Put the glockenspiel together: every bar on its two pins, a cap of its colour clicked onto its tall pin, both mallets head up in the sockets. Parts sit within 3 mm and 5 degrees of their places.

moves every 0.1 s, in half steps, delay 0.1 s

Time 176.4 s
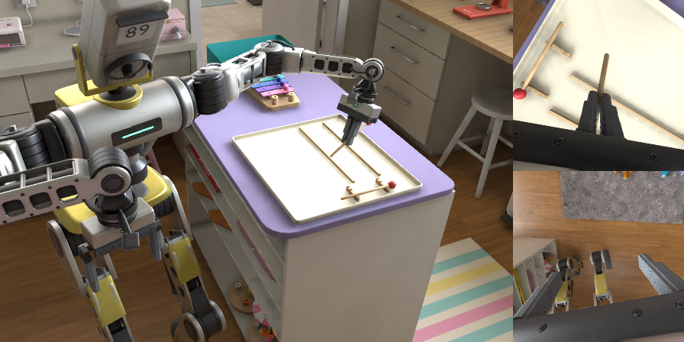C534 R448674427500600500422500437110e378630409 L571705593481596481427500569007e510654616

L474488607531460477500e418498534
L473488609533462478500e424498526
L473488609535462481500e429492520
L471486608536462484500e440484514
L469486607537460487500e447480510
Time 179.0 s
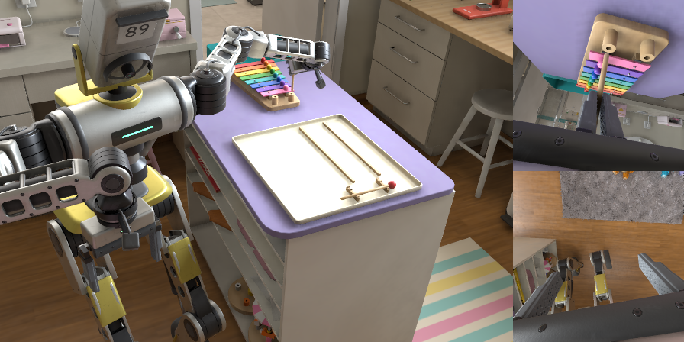C534 R448674427500600500422500437110e378629409 L539700691470563572408500461007e492647623

L498514499
L498512499
L500512500
L500512500
L500510500
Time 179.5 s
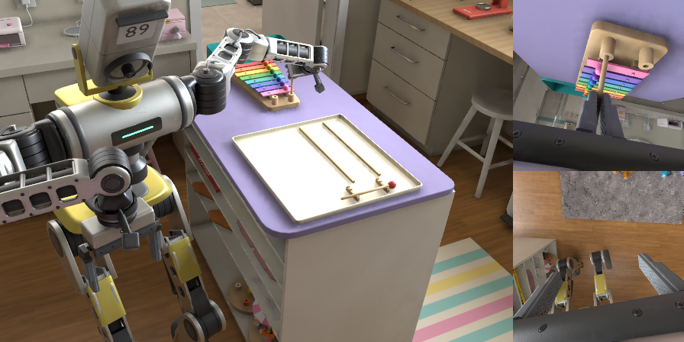C534 R448674427500600500422500437110e378629409 L539704691470563571408500461007e492649623

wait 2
L500500500
hold
L500502500500500500509
L500514500
L500526500500500500509
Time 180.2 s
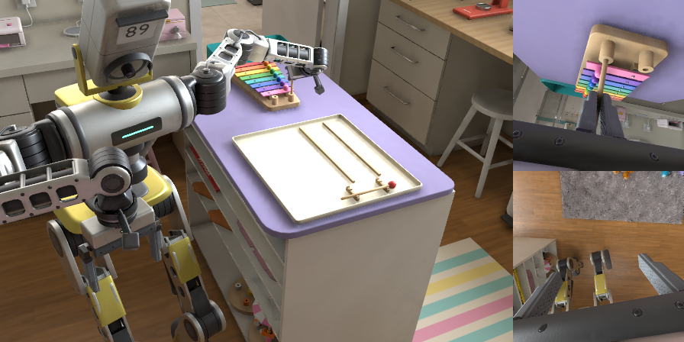C534 R448674427500600500422500437110e378629409 L539706691470563571408500461007e493650623

L500524500500500500509
L500516500
L500508500500500500509
L500504500500500500509
hold
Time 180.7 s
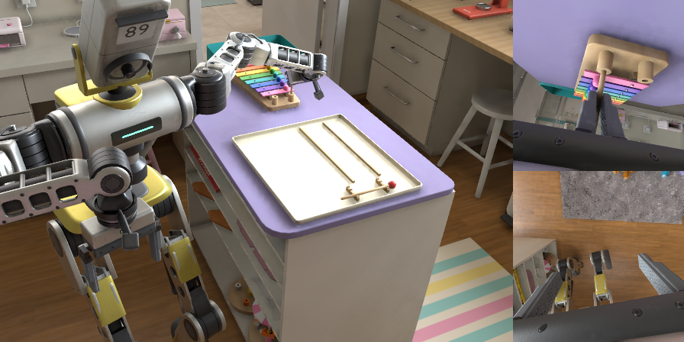C534 R448674427500600500422500437110e378629409 L539709691470563572408500461008e494651623

hold
L500502500500500500516
hold
hold
L500498500
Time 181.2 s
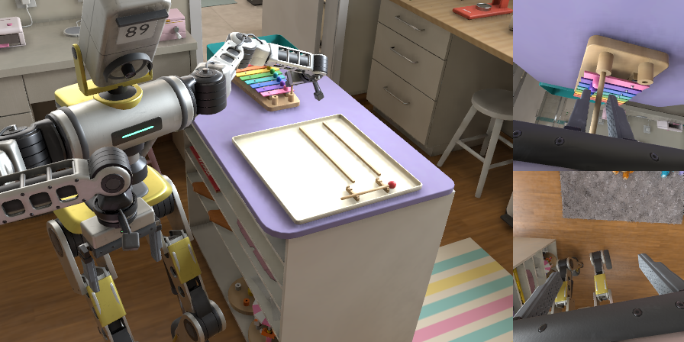C534 R448674427500600500422500437110e378629409 L539710691470563572408500461024e494651623

L501496498
L506488487e497498501
L512476470e496492503
L524466445e495484502
L534462423498502499500e499480502
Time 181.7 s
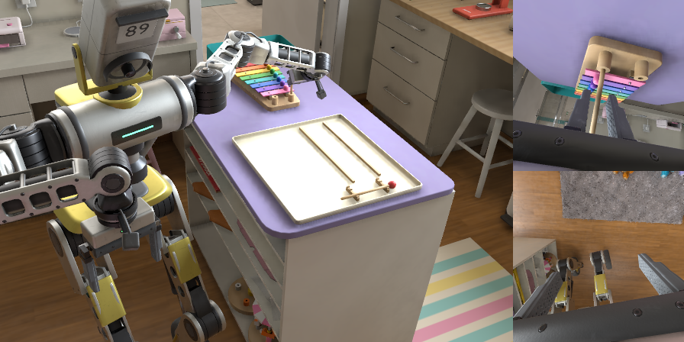C534 R448675427500600500422500437110e378630409 L542705684470563572408500461024e493649623

L543474403492514498500e492484503
Re500498500 L549490391485526495500e486490502
L552506385478536494500e484496501
L554514382476544495500e483504503
L554518380472548498500e492508503
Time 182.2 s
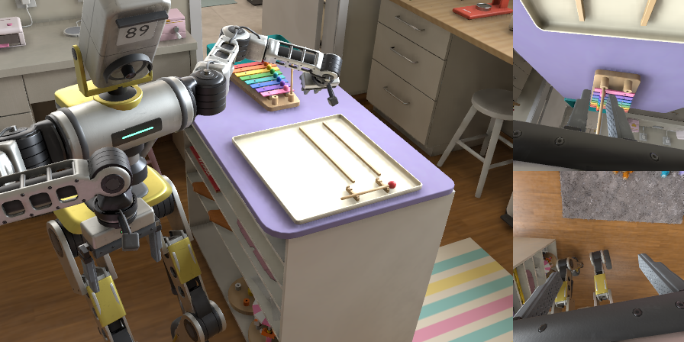C534 R448675427500600500422500437110e378630409 L554702657488573568401500483024e490647623

L554518380471548500500e507510499
L555518378471548502500e517512497
L552518376471548504500e527510495
L550518375472548507500e535510492
L548516375473548510500e545512488
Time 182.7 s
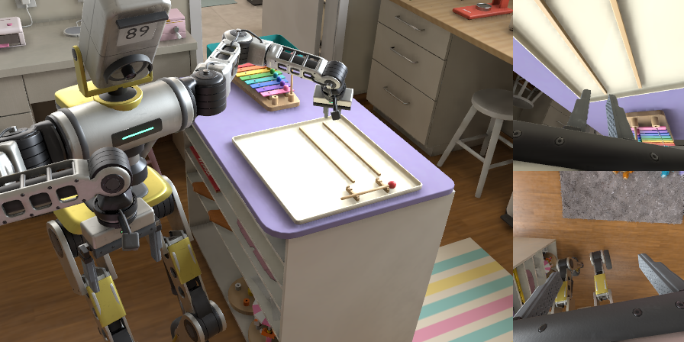C534 R448674427500600500422500437110e378630409 L569707620514589543406499533024e495650622

L547516376475546510500e552512484
L546514378476546513500e561510478
L545514377477548516500e572506470
L543514376479548517500e574502464
L542514378480546519500e579498455
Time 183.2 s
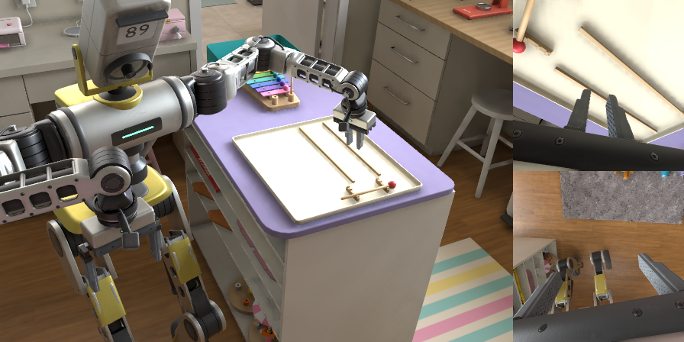C534 R448675427500600500422500437110e378630409 L582711585515598515430500572024e513652615

L540514382483546521500e584492444
L537518394486542520500e581492436
L528526413490534517500
L518530449493520510500
L507532481496508503500
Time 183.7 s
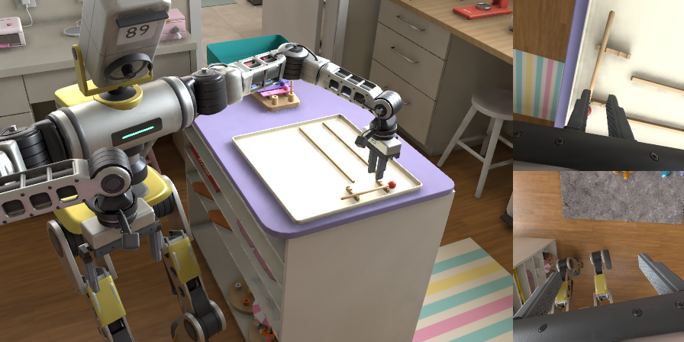C534 R448674427500600500422500437110e378629409 L590717560501600501458500591024e530650602

L502520496
hold
hold
L499500502
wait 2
L500516500502500501500
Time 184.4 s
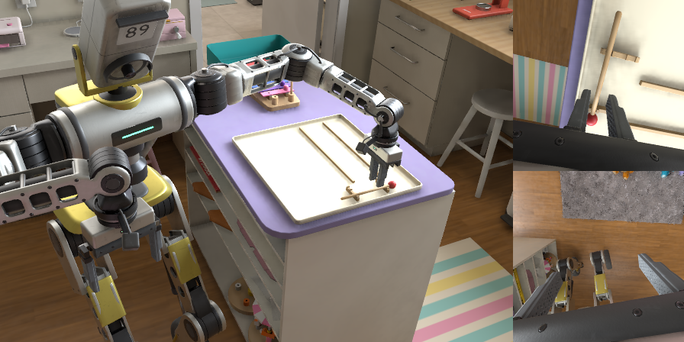C534 R448674427500600500422500437110e378629409 L590720559500600500459500591024e532650599

L501532503
L502538501
L500532500
L500518500
hold
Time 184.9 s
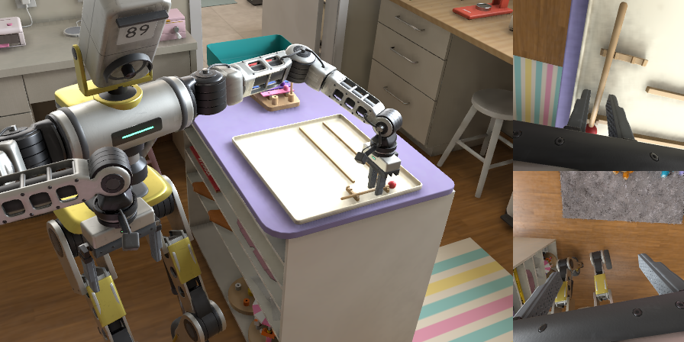C534 R448674427500600500422500437110e378629409 L590728559500600501459499591024e534650597

hold
hold
L500500500500500500476
hold
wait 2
L500492500
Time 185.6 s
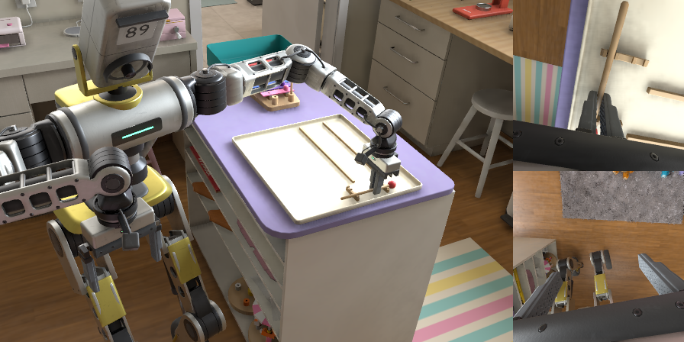C534 R448674427500600500422500437110e378629409 L590728559500600501459499591007e534650597

L500476500
L497456501
L496440503500496500500
L483438508500486500500
L462448515501468498500
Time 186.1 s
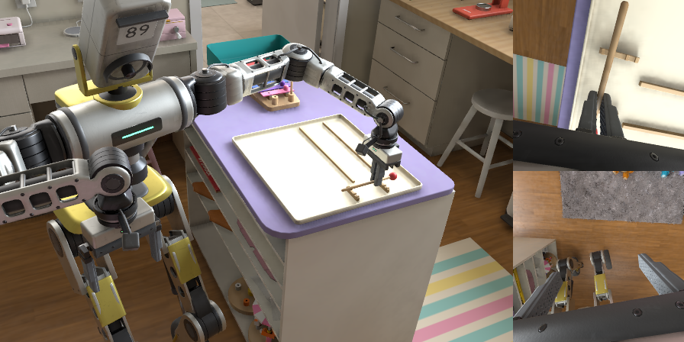C534 R448674427500600500422500437110e378629409 L590717560500600500457500590007e531649601

L448466522501456498500e457512539
L442488526501450498500e452512541
L439502526503448499500e452512537
L437508526502448501500
L437508526500448500500
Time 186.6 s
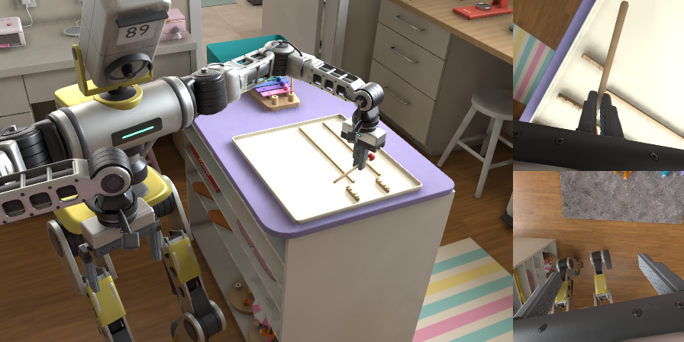C534 R448674427500600500422500437110e378629409 L575712566502600502423500563007e517652612

L438508528503448499500
L442512526503450499500
L446518521503454499500e455506521
L461524517502466501500e467512513
L481528509500482500500
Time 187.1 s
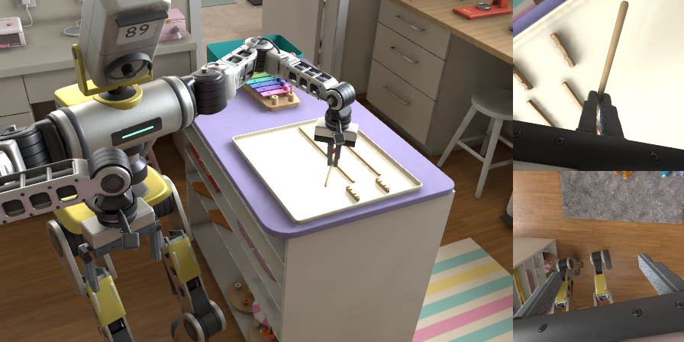C534 R448674427500600500422500437110e378630409 L559716573501600505402500522007e504654619

L494524504500494500500
L497512501
hold
hold
L500514500
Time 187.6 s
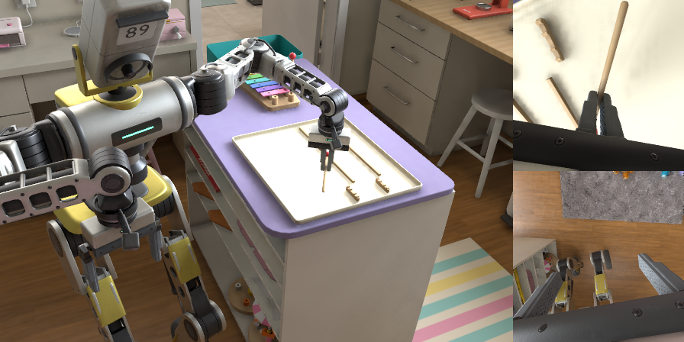C534 R448674427500600500422500437110e378629409 L557720574501600505401500517007e504654619

L500528500
L500536500
L502536501
L500530500
L500522500
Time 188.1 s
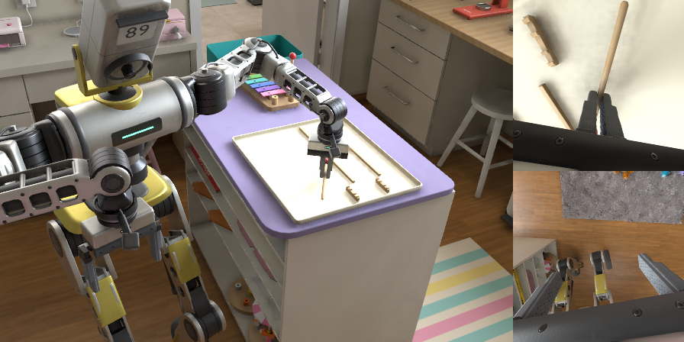C534 R448674427500600500422500437110e378629409 L557727574501600505401500517007e505653619

hold
L500502500
hold
hold
L500500500500500500523
hold
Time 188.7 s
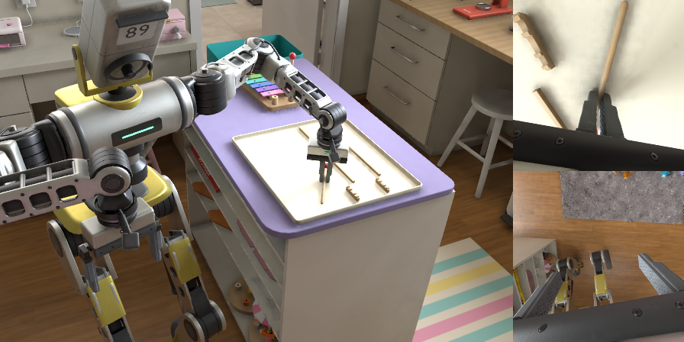C534 R448674427500600500422500437110e378629409 L557730574501600505401500517011e506653618

hold
hold
L500492500e495506502
L500476500e492506503
L500458500e492498503
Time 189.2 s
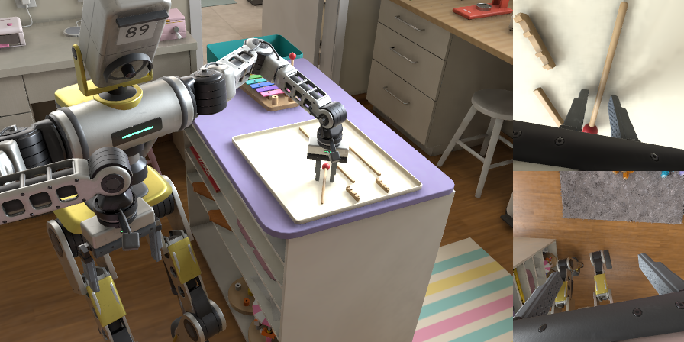C534 R448674427500600500422500437110e378630409 L557727574501600505401500517030e505654619

L500444500e488496506
L500450500e492500503
L500474500
L500500500
L500520500
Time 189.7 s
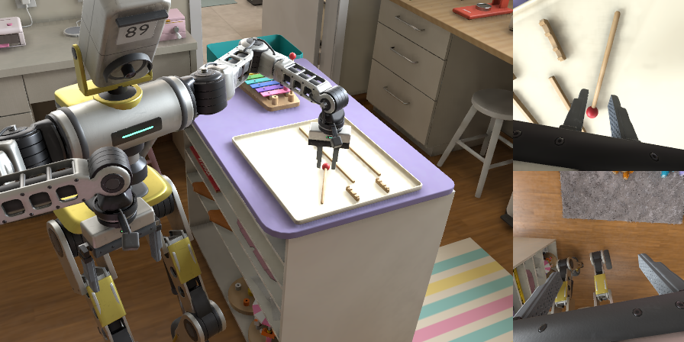C534 R448674427500600500422500437110e378629409 L557718574501600505401500517030e503654619

L500522500
hold
hold
hold
L500518500500500500492
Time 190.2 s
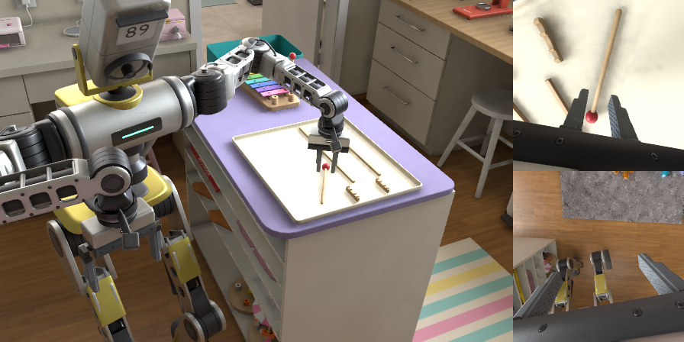C534 R448674427500600500422500437110e378629409 L557721574501600505401500517030e504654619

L498534499
L500536500
L500530500e506508496
L500518500
L500506500
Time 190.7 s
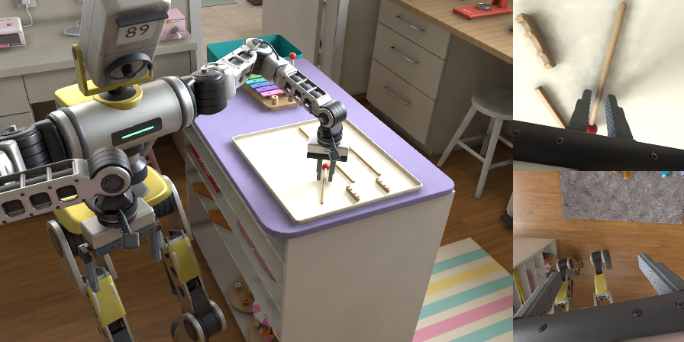C534 R448674427500600500422500437110e378630409 L557729574501600505401500517022e506654618

hold
hold
L500500500500500500478
hold
hold
hold
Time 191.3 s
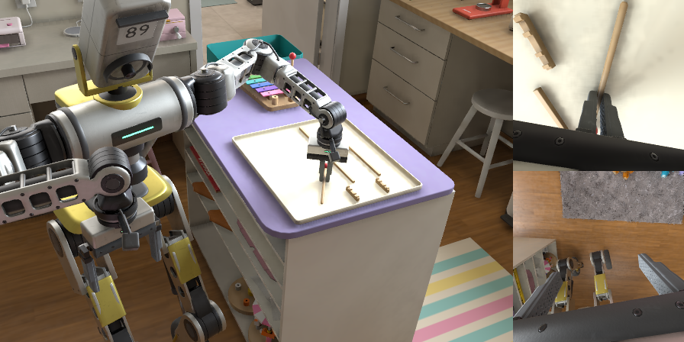C534 R448674427500600500422500437110e378629409 L557729574501600505401500517007e506654618

L500492500
L500476500
L500458500
L500442500
L500444500e492500503
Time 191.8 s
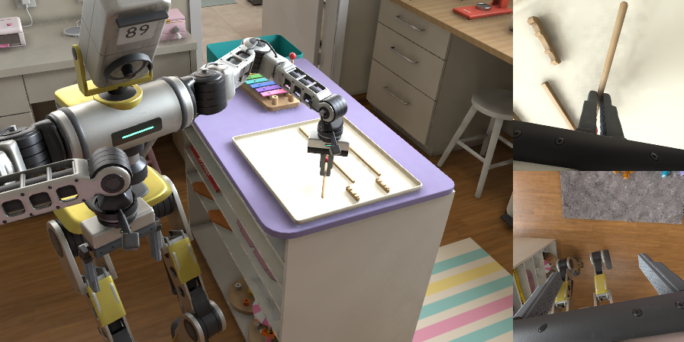C534 R448674427500600500422500437110e378629409 L557720574501600505401500517007e504653619

L500464500
L500492500
L500516500
L502520501
L502512501
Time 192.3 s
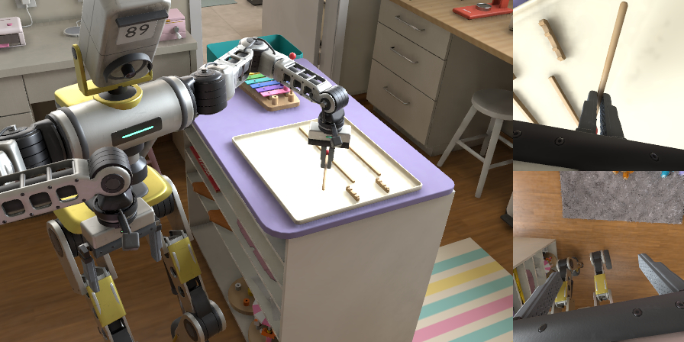C534 R448674427500600500422500437110e378629409 L557718574501600505401500517007e504653619

hold
hold
hold
L500514500
L500528500
L500536500e506508496
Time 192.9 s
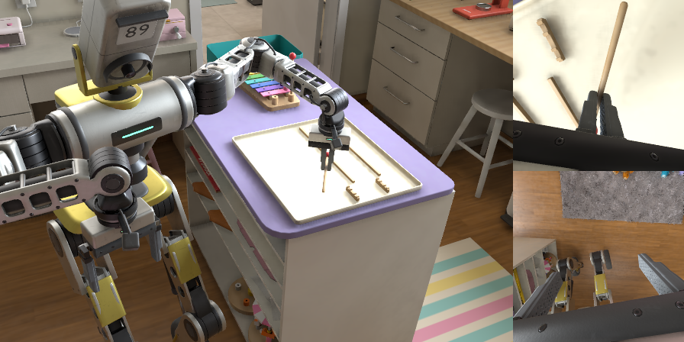C534 R448674427500600500422500437110e378629409 L557721574501600505401500517007e504653619

L500536500
L501530498
L500522500
hold
L500502500
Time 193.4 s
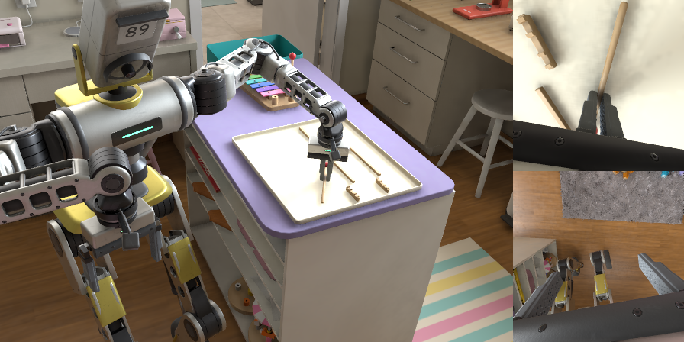C534 R448674427500600500422500437110e378629409 L557729574501600505402500517007e506654618

hold
hold
L500500500500500500523
hold
hold
hold
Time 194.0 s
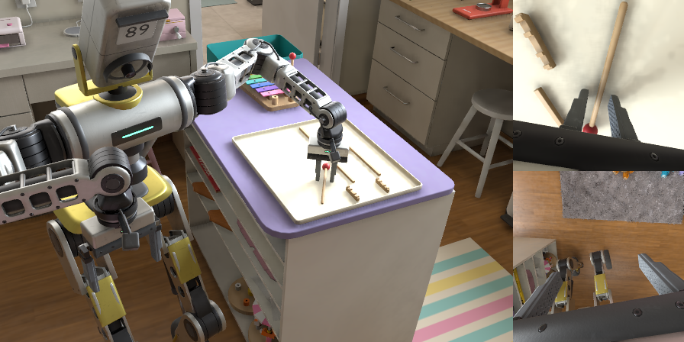C534 R448674427500600500422500437110e378629409 L557729574501600505401500517030e506654618

L500492500
L500478500
L500460500
L500444500e488498506
L497450501e489504504
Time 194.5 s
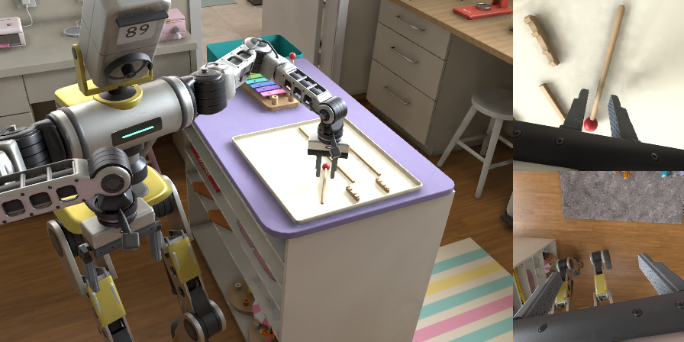C534 R448674427500600500422500437110e378629409 L557724574501600505401500517030e505653619

L499478502
L500504500
L500520500
L500520500
L500512500
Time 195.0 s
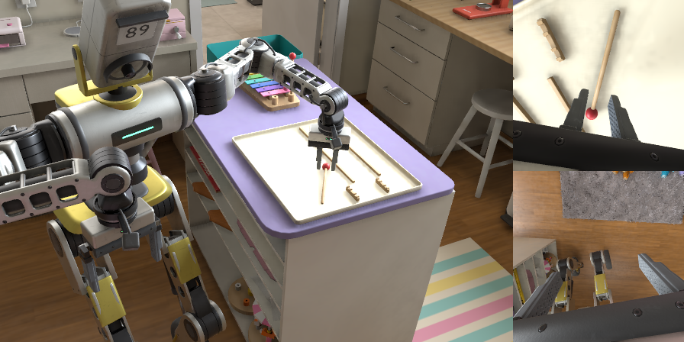C534 R448674427500600500422500437110e378629409 L557720574501600505401500517030e504654619

hold
L500500500
hold
L500508500500500500492
L501524498
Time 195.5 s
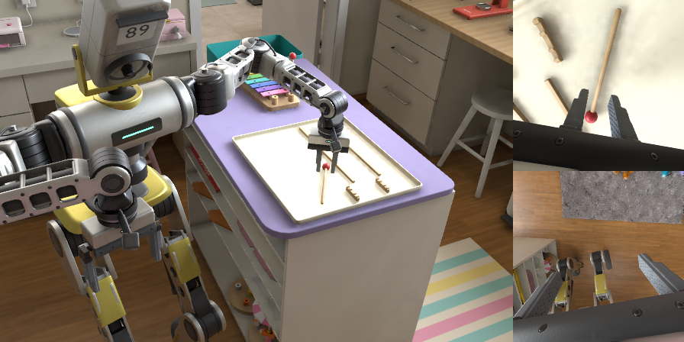C534 R448674427500600500422500437110e378629409 L557722574501600505401500517022e504654619

L501534498
L500536500
L500526500e503506499
hold
L500502500
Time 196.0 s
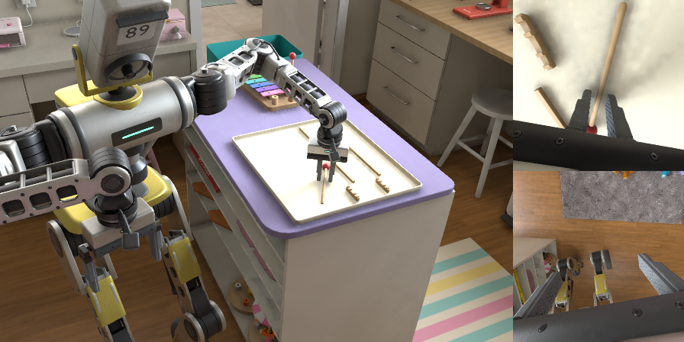C534 R448674427500600500422500437110e378630409 L557729574501600505402500517022e506654618

hold
hold
L500500500500498500478
hold
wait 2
L500490500
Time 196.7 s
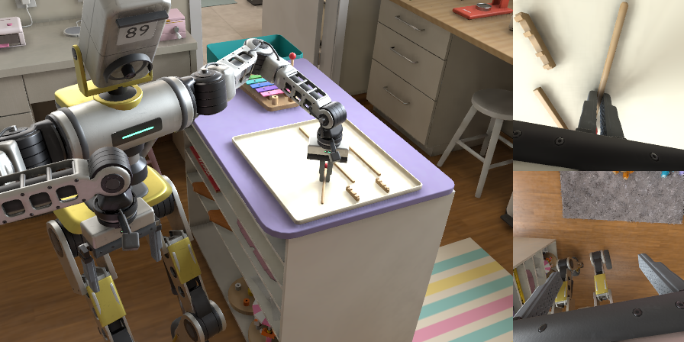C534 R448674427500600500422500437110e378630409 L557729574501600505401500516007e506654618

L500474500
L500458500
L500442500
L500446500e492502503
L500466500500502500500
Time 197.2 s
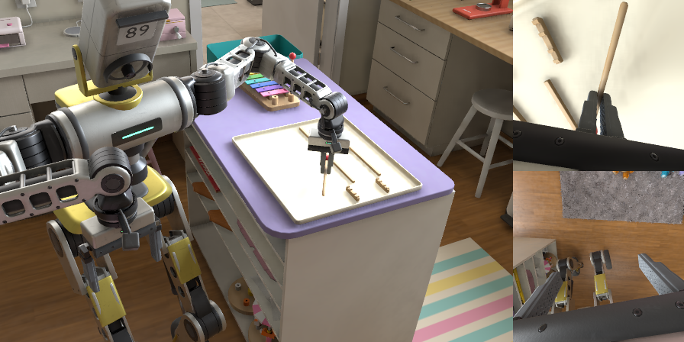C534 R448674427500600500422500437110e378630409 L557718574501600505401500516007e504653619

L500490500
L500514500
L502522501
hold
L500502500
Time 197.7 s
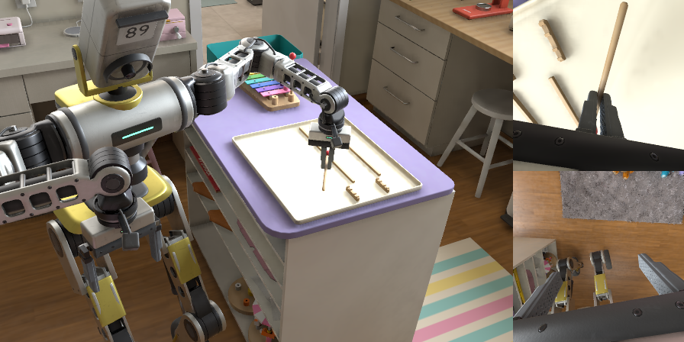C534 R448674427500600500422500437110e378630409 L557719574501600505401500517007e504653619

hold
hold
L500514500
L500528500
L500536500
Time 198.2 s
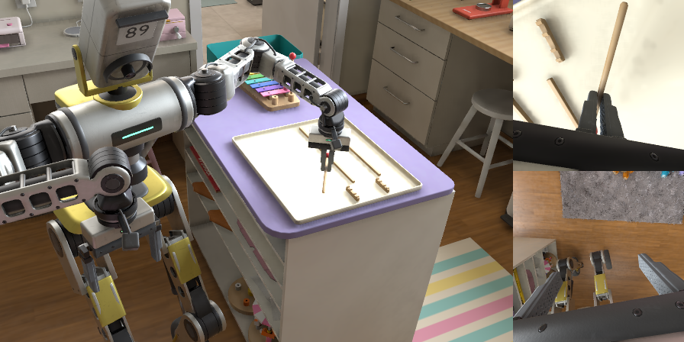C534 R448674427500600500422500437110e378630409 L557721574501600505402500517007e504653619

L500538500e509504495
L500532500e506508496
L500522500
L500510500
hold
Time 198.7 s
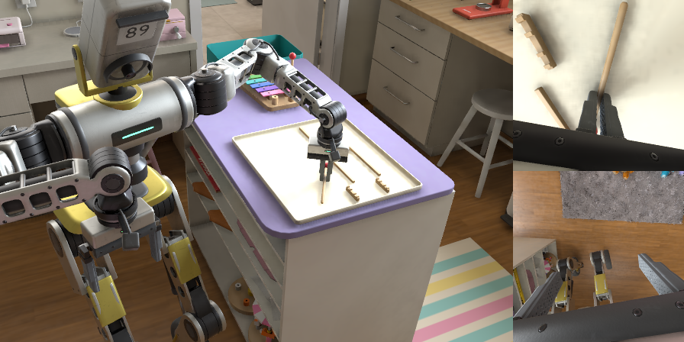C534 R448674427500600500422500437110e378630409 L557729574501600505402500517007e506654618

hold
L500500500500500500523
hold
hold
hold
L500496500
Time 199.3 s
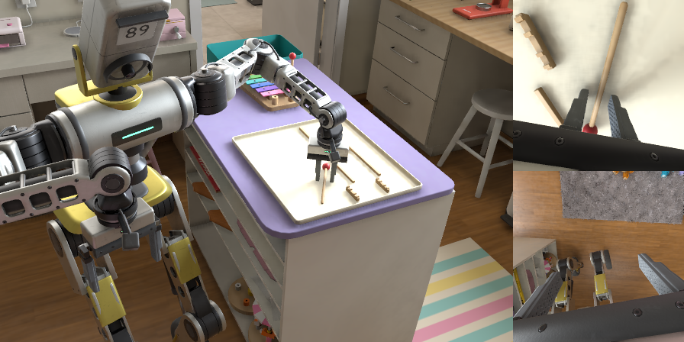C534 R448674427500600500422500437110e378630409 L557729574501600505402500517030e506654618

L500484500
L500470500
L500452500
L500444500e489504504
L499464502e492504503
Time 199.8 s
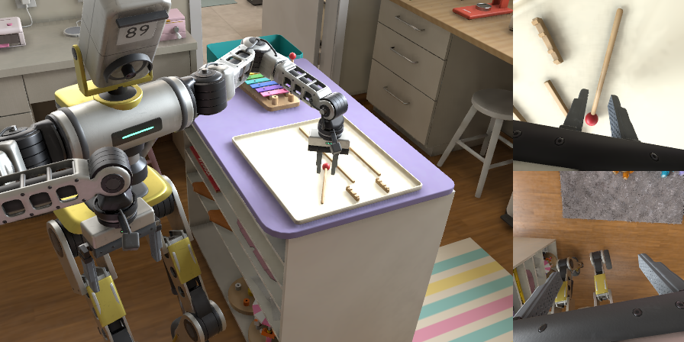C534 R448674427500600500422500437110e378630409 L557719574501600505402500517030e504654619

L500492500
L500514500
L500522500
L500516500
hold
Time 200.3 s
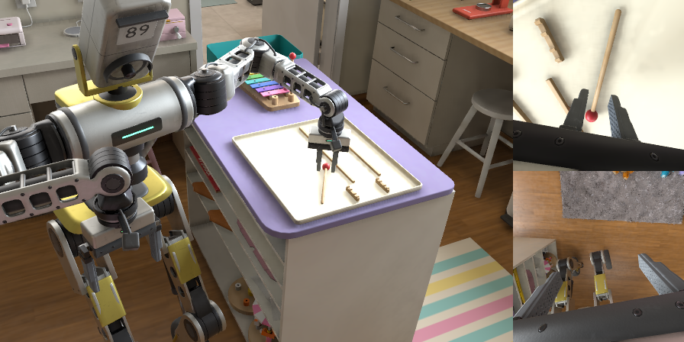C534 R448674427500600500422500437110e378629409 L557721574501600505402500517030e504653619

hold
hold
L500516500499500502492
L498534499
L500538500
L500532500e503508499
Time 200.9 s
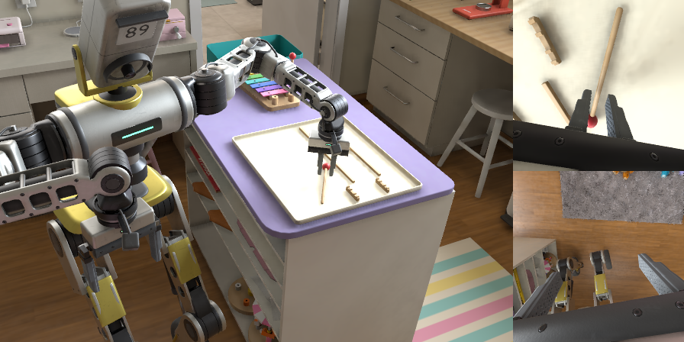C534 R448674427500600500422500437110e378629409 L557726574500600505402499517022e506653619

L499518502e501510498
Le500500500
L500500500
hold
hold
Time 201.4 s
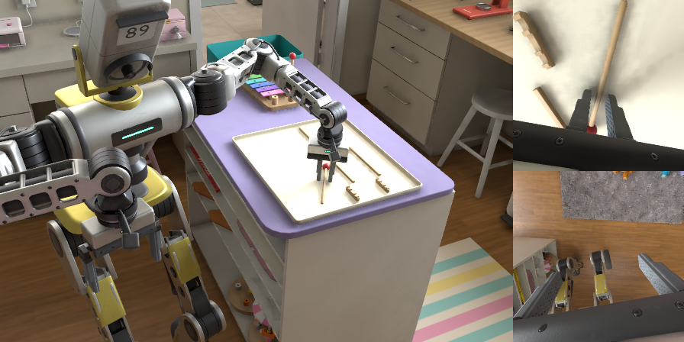C534 R448674427500600500422500437110e378630409 L557729574500600505402499517022e506654618

hold
L500500500500500500478
hold
hold
hold
L500492500
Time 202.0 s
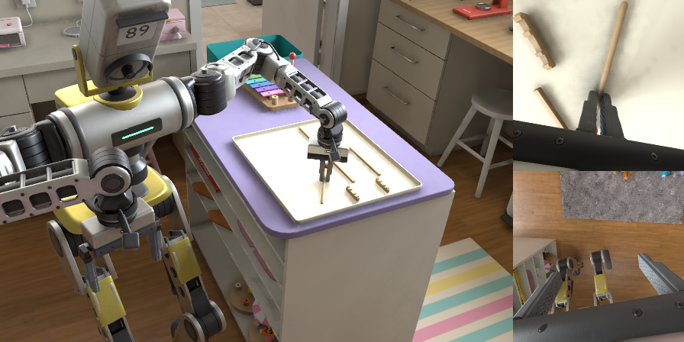C534 R448674427500600500422500437110e378630409 L557729574500600505402499517007e506654618

L500476500
L500458500
L500442500e489502504
L500446500
L500466500
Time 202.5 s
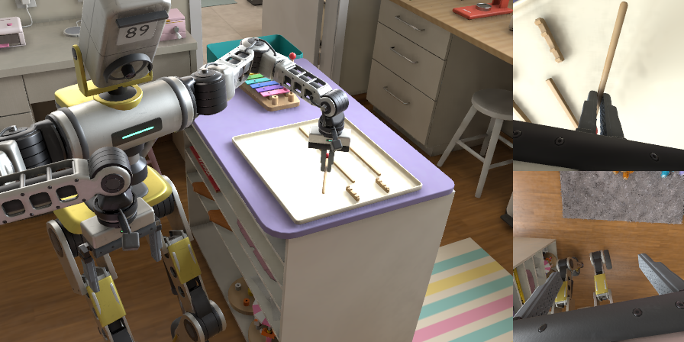C534 R448674427500600500422500437110e378629409 L557717574501600505401500517007e504654619

L500492500500500500500
L500514500
L500520500
L500512500
hold
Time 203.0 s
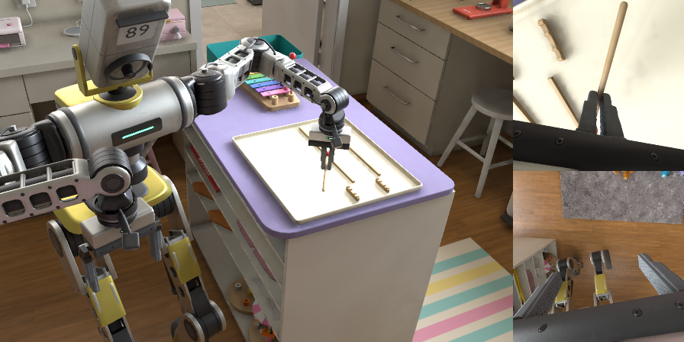C534 R448674427500600500422500437110e378629409 L557719574500600505402500517007e504653619

hold
L500514500
L500528500
L500536500e506508496
L500538500
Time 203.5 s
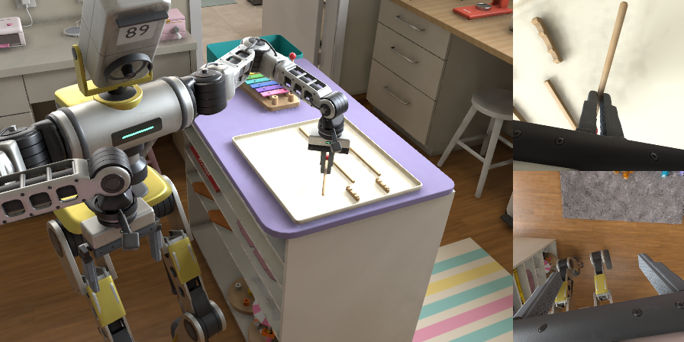C534 R448674427500600500422500437110e378629409 L557724574500600505401499517007e505654619

L500530500
L500520500
L500510500
L500504500
hold
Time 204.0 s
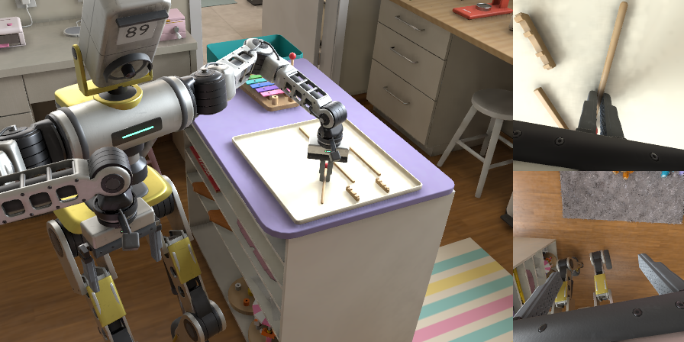C534 R448674427500600500422500437110e378629409 L557729574501600505402500517007e506654618

L500500500
L500500500500500500523
hold
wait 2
L500498500
L500484500
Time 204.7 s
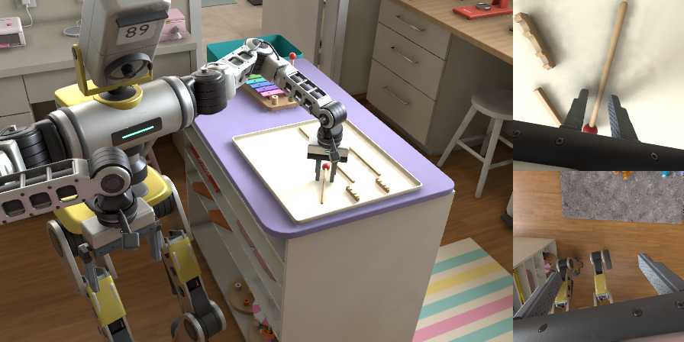C534 R448674427500600500422500437110e378629409 L557729574501600505402500517030e506654618

L500468500
L500452500
L500444500e489504504
L500464500e495502502
L500492500
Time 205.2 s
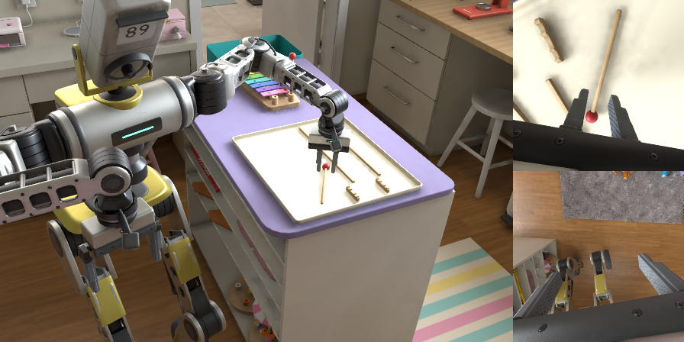C534 R448674427500600500422500437110e378629409 L557718574501600504401500517030e503654619

L500514500
L500522500
L500516500
hold
hold
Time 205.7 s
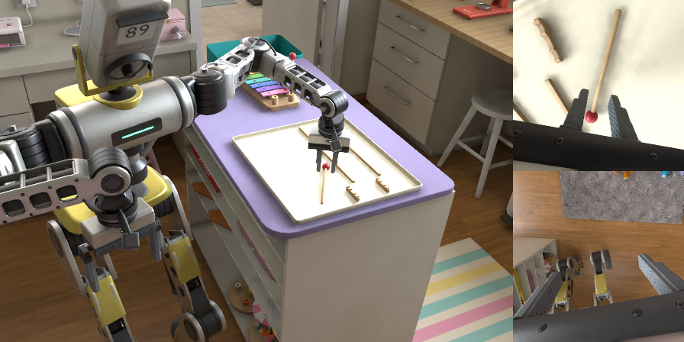C534 R448674427500600500422500437110e378629409 L557721574501600505402500517030e504653619

hold
L498518499500500500492
L498534499e503506499
L500536500e506510496
L501530498
